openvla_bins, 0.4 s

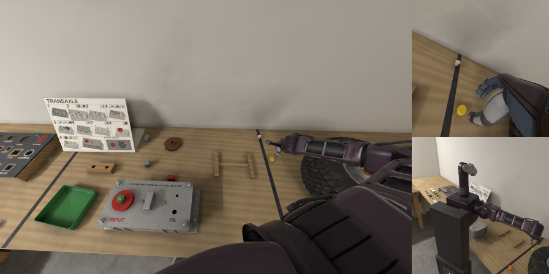R 360 74 692, 0 65 76, 53 -65 55, 36, tips 13 15 104, 20 64 106, 5 64 105, -9 33 56, -18 33 50. Base. Head -20 50. Camera 669, 0 -64 -77

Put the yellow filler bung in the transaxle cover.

128 138 140 128 128 128 116 128 128 128 128 128 128 128 128 128 128 128 128 128 128 128 128 128 128 128 128
